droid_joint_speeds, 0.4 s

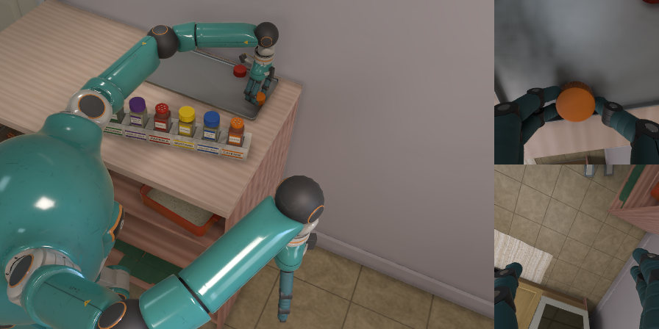R joints 158 72 -105 79 -56 105 128, 510 -252 1150, 0 0 -100, 0 100 0, 126, tips 0 -75 146, 12 74 147, -12 74 147. L joints 92 85 -57 66 -87 95 53, 558 516 905, 0 0 -100, 65 76 0, 36, tips 0 27 145, 12 -26 146, -12 -27 146. Torso joints 383. Base. Camera 361 -663 1947, 10 64 -76, 99 -6 8

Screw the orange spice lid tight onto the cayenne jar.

[0.00, 0.00, 0.00, 0.00, 0.00, 0.00, 0.00, 0.00, 0.000, 0.000, 0.000, 0.000, 0.000, 0.000, 0.000, 0.000, 0.000, 0.02, 0.01, 0.01, 0.02, 0.00, 0.03, 0.03, 0.83, 0.000, 0.000, 0.000, 0.000, 0.002, 0.000, 0.000, 0.003, 0.000, 0.000, 0.000, 0.000, 0.000]
